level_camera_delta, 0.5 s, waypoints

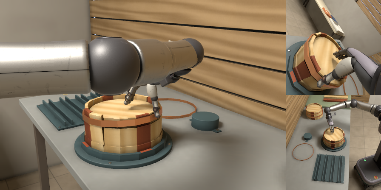R -4 262 747, -15 98 10, -81 -18 56, 81, tips 13 -13 102, 17 88 105, 3 90 105, -10 90 102. Base. Camera 380, 0 29 96, 100 0 0

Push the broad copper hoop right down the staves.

R503515499512500516500t499503501i500502500m500500500r500499500 B500500500
